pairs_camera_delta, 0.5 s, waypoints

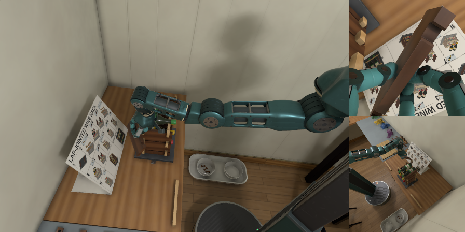R -176 79 957, -48 64 61, -79 0 -62, 5, tips 0 -21 152, 5 3 148, -5 3 151. Base. Camera 1026, 10 -70 -71

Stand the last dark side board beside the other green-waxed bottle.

position x=+35 y=-44 z=+3 rotation rx=+10.7 ry=-15.5 rz=-28.1 grip=+29 thumb thumb_x=+0 thumb_y=+34 thumb_z=-21 index index_x=-30 index_y=-17 index_z=-28 middle middle_x=+35 middle_y=-20 middle_z=-37 | base forward=+0 left=+0 turn_left=+0.0
